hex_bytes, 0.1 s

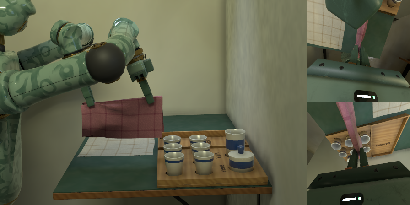R -21 260 1279, 34 94 -1, 2 0 100, 9. L -200 262 1281, 27 96 0, -3 1 -100, 7. Base. Camera 467, -1 21 98, 100 4 0

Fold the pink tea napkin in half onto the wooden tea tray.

800800800800800800EED800800800800800800EF387585B7FF
